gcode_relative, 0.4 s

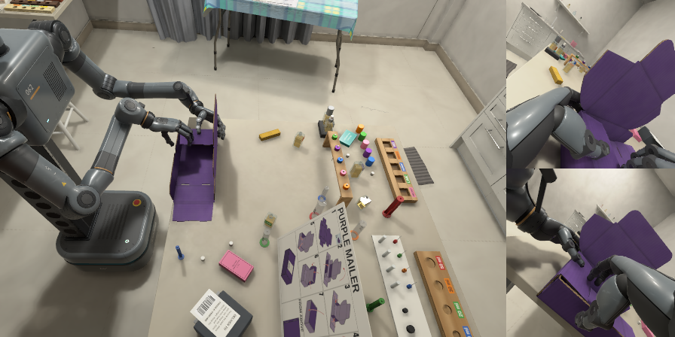R 498 31 78, 33 -12 -94, 94 7 32, 62, tips 17 8 123, 27 85 124, 6 87 124, -16 86 121. L 604 86 73, 1 -99 -17, -100 -2 4, 63, tips 23 -8 124, 27 -87 125, 6 -88 125, -18 -102 121. Base. Camera 719 -746 941, 6 60 -80, 100 -2 6

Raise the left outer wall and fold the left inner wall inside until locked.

T1 G91 G1 X4.1 Y9.7 Z-12.5 A3.0 B1.1 C-0.7 S48.2
T1 M100 (thumb) 0.1 5.4 0.0
T1 M100 (index) -0.7 -6.8 0.0
T1 M100 (middle) 0.0 -6.0 0.0
T1 M100 (ring) 0.5 -6.0 0.0
T2 G91 G1 X0.0 Y0.0 Z0.0 A0.0 B0.0 C0.0 S62.2
T2 M100 (ring) 0.1 1.4 0.0
